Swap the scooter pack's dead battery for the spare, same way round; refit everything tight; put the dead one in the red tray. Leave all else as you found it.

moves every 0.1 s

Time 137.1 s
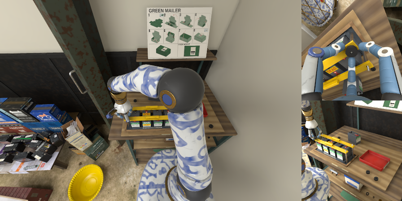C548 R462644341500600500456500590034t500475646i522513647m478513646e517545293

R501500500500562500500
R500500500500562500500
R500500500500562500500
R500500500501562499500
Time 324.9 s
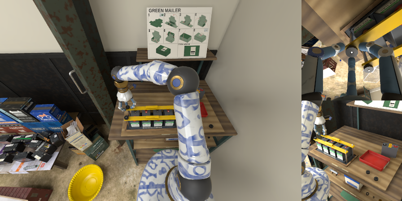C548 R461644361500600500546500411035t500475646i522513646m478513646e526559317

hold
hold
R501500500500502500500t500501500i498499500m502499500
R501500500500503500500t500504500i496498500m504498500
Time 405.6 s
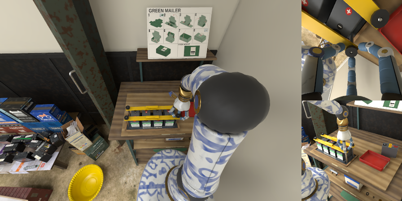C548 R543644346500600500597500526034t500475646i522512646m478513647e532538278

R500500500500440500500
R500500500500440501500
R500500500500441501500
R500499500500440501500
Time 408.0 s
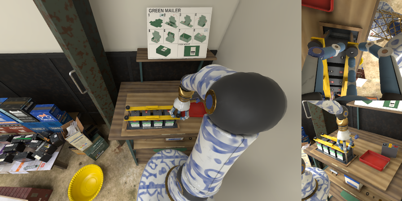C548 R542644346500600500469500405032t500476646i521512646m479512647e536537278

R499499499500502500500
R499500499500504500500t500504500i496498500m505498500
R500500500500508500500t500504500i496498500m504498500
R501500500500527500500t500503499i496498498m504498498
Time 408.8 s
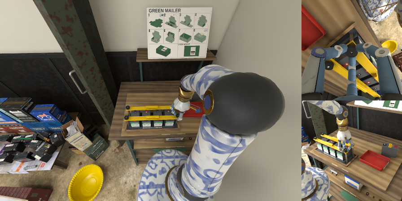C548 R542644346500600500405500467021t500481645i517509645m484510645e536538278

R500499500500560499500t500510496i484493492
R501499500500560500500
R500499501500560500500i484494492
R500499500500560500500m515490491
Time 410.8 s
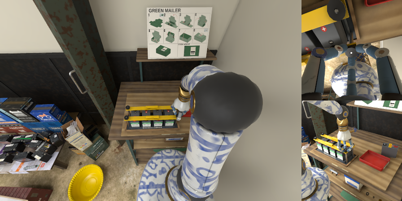C548 R543644346500600500566500424021t500481645i516509645m484509646e530538279

R499499500500560499500
R499499500500560499500
R500500500500556499500e486502502
R500500500500536500500
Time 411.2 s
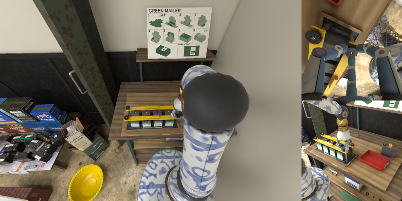C548 R543644346500600500490500400021t500481645i516510645m484509646e526539279

hold
R500499500500502500500
Rt500508496i487496494m513491493
Rt500506497i490497495m510492494
Rt500505498i491497497m508494496
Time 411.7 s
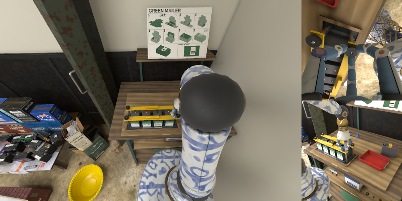C548 R543644346500600500485500401022t500481645i516510645m483509646e525539279

R500500501500499500500t500502499i497499499m503498499e496501500
R500500501500494500500t500499500i501500500m500501500e493502501
R499499500500474500500i501500500m499500500
R500500500500454500500t500498500i501501500m499501500
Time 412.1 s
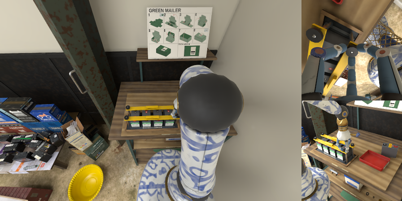C548 R542644346500600500501500400025t500479646i518511646m482510646e524539279

R501500500500443501500t500498500i502501500m498501500
R500500500500440501500t500498500
R500499500500440501500m499501500
R500500500500440501500t500498500i502501500m498502500
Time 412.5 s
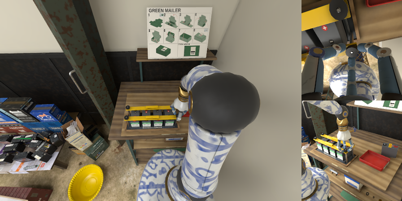C548 R542644346500600500582500443029t500477646i519512646m480511646e529538278

R500500500500440501500t500498501i502501500
R500500500500440501500t500498501i502501500m498501500
R500499499500440500500
R500500500500440500500t500499500
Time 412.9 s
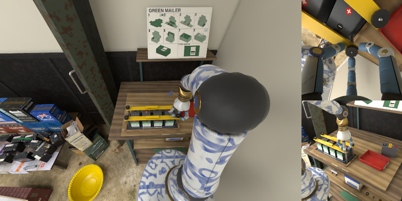C548 R542644346501600500596500526034t500475647i521513646m478513647e532538278

R500500500500440501500
R500500500500440501500
R500499500500441501500
R500499500500441501500i501500500
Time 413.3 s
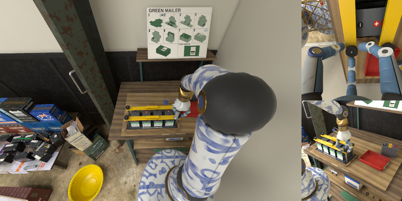C548 R542644346500600500552500586035t500474646i521513646m478513647e533538278

R500500500500440501500
R500500500500440500500
R500500500500440500500
R500500500500440500500
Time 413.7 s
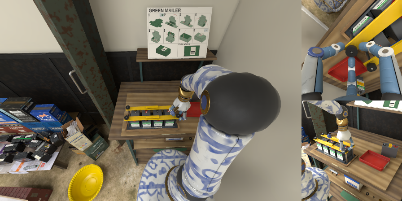C548 R542644346500600500458500591035t500474646i522513646m478513647e534538278

R500500500500440501500
R500500500500440501500
R500500500500440500500
R500500500500440500500
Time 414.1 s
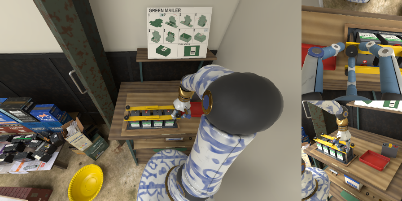C548 R542644346500600500404500526035t500474646i522513646m478513647e535537278

R500500500500440500500
R500499500500440500500
R500499500500440500500
R500500500500440501500
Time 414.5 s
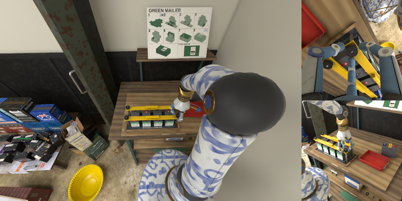C548 R542644346500600500418500443035t500474646i522513646m478513647e536537278

R500500500500439501500
R500500500500444500500
R500500499500464500500
R500500500500486500500
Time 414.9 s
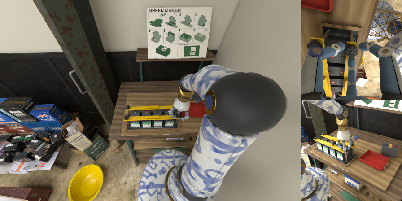C548 R542644346500600500467500406035t500474646i522513646m478513647e536537278

hold
hold
R501499500500501500500t500502500i498499500m502499500
R501499500500502500500t500505500i496498500m504498500
R501500500500504500500m504498500
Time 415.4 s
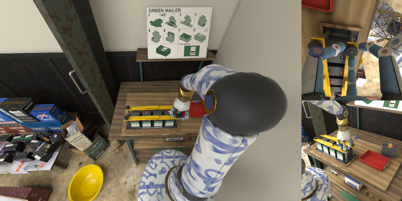C548 R543644346500600500467500405031t500477646i521512646m479512647e536537278

R500500500500508500500t500505500i496498500m504498500
R500500499500527500500t500504500i496498500m504498500
R500500500500547500500t500501500i499499500m502499499
R500500500500557499500t500504497i495497497m507495496e495500501
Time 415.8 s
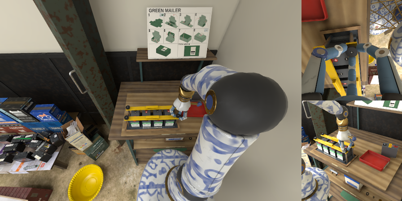C548 R543644346500600500435500424024t500480647i517510646m482511647e536537278

R500500500500559499500t500510495i489493494m513491493
R500500500500560499500t500513494i484491491m517488490
R501500500500561500500m515489491
R501499500500560500500
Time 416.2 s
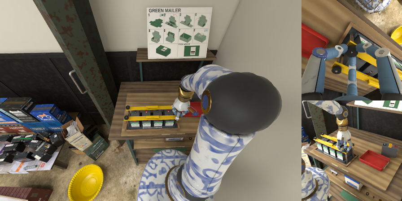C548 R542644346500600500400500500021t500482646i516509645m484511646e535538278

R500499500500559500500i485492492m514488491
R500499500500559499500
R500499500500560499500
R500499500500560500500
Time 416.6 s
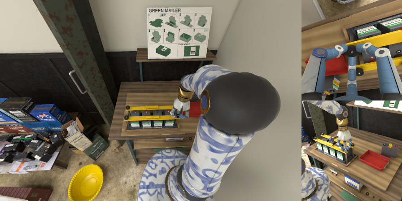C548 R542644346500600500427500568021t500482646i516509645m484510646e534538278

R501499500500561500500
R501499500500560500500
R500499500500559499500
R500499500500560499500e494500500
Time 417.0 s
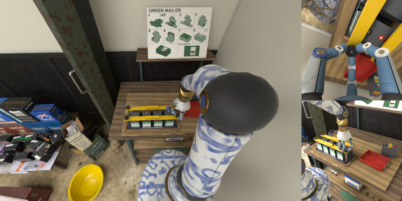C548 R542644346500600500515500599021t500481646i516509645m484510646e534538278

R500500500500560500500
R500499500500560500500
R500499500500559499500
R500500500500559499500
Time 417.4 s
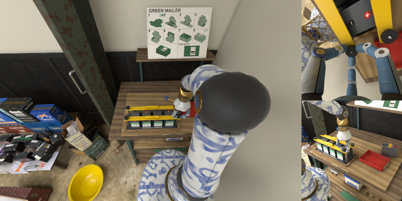C548 R542644346500600500579500561021t500481646i516509645m484510646e532538278

R500499500500560499500
R500499500500560499500
R500500500500560499500
R500500500500560499500
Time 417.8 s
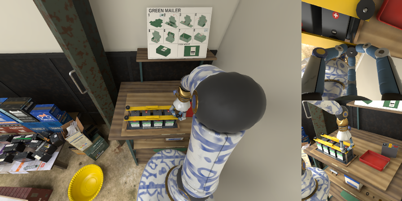C548 R542644346500600500595500469021t500481646i516509645m484510646e531538279

R500499500500559499500e492501500
R500499500500559499500
R500500500500560499500
R500500501500560500500
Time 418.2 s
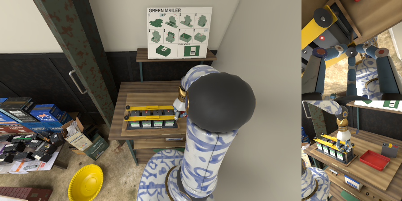C548 R542644346500600500538500408021t500481646i516509645m484510646e527538279

R500500500500556500500e480504503
R500499500500536499500
R500499501500514499500
hold
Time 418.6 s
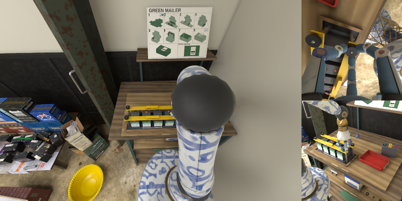C548 R543644346500600500486500401021t500481646i516509645m484510646e522539279

Rt500511495i489494494m511490494
Rt500508496i491495495m509492495
R500499500500498500500t500503499i497498499m503497499e496501501
R500500500500494500500t500499500i500499500m500500499e494501501
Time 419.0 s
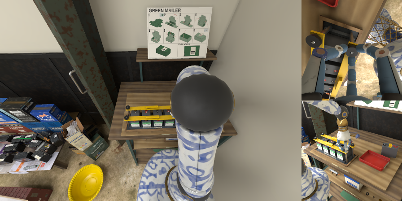C548 R542644346500600500486500401022t500481646i516510645m483510646e521540280

R500500500500474500500t500499500i501500500m499500500
R500500500500453500500t500498500i501500500m499501500
R501500500500442501500t500498500i502500500m498501500
R500500500500441501500t500497500i503500500m498502500
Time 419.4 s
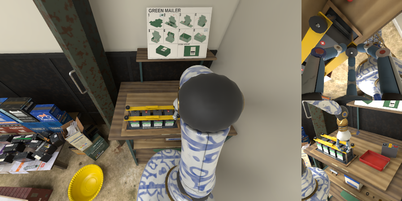C548 R542644346500600500541500409027t500478646i518511646m481511646e525539279

R500499500500441501500t500497500i502501500
R500499500500440500500i502501500m498501500
R500500500500440500500i502501500
R500500500500440501500t500499500
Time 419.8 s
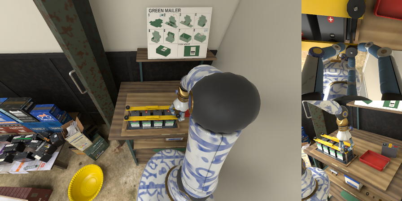C548 R542644346501600500596499473032t500476646i520512646m479512646e530538278

R500500500500441501500m499501500
R501500500500440501500
R500500500500440501500t500499500
R500499500500439501500
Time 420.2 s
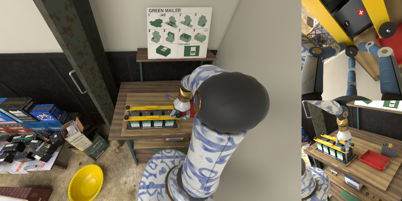C548 R543644346500600500589500546034t500475646i521512646m478513646e532538278

R500499500500440501500
R500500500500440500500
R500500500500440500500i501501500
R500500499500440501500
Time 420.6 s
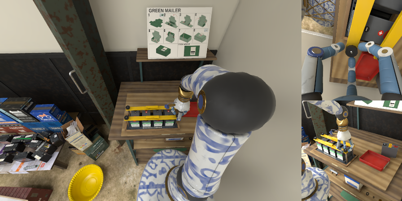C548 R543644346500600500511500599035t500474646i522512646m478513646e534538278

R500500500500440501500
R500500500500440500500
R500500500500440500500
R500500500500440500500
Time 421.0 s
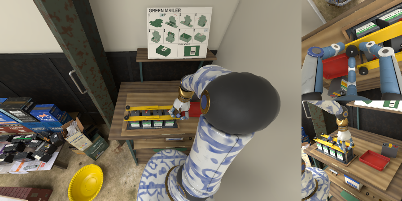C548 R542644346500600500431500572035t500474646i522513646m478513646e535538278

R500499500500441501500
R500499500500440501500
R500500500500440500500
R500500500500439500500
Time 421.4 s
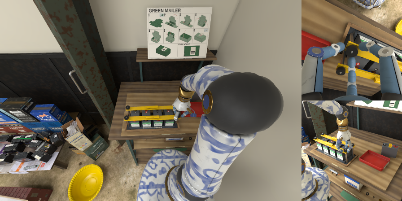C548 R542644346500600500400500494035t500474646i522513646m478513646e535538278

R500500500500440500500
R501500500500440501500
R500500500500440501500
R500500500500444500500
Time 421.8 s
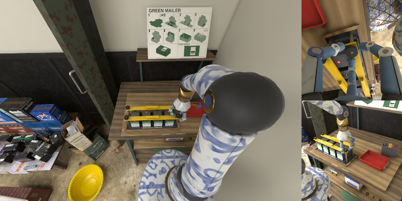C548 R543644346500600500432500427035t500474646i522513646m478513646e536538278

R500499500500464500500
R500499500500486500500
R500500500
hold
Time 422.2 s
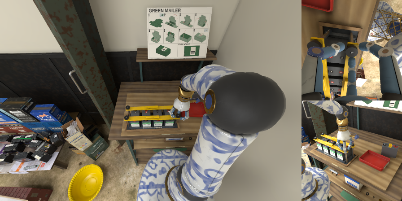C548 R542644346500600500469500405035t500474646i522513646m478513646e536537278

Rt500502500i499499500m501499500
R500500500500501500500t500504500i497498500m503498500
R500500500500502500500t500504500
R500500500500504500500t500504500i497498500m503498500
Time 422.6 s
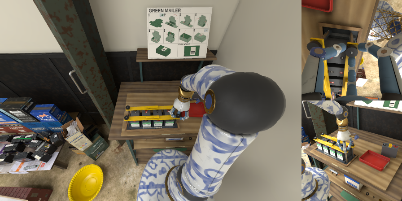C548 R542644346500600500467500406029t500478646i520511646m481511646e536538278

R500500500500508500500t500504500i497498500m503498500
R500500500500527500500t500504500i497498500m503498500
R500500500500547500500t500501500i500501500m500499500e495500500
R500500499500557499500t500505498i494497497m506496497
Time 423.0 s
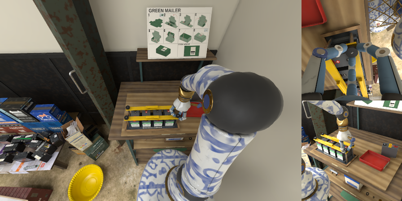C548 R542644346500600500428500431025t500480647i518510646m482511647e535538278

R500499500500559499500t500509495i487494493m513491493
R501500500500560500500t500513493i484491491m516489490
R501499500500560500500i486491492m515490491
R500499500500560499500
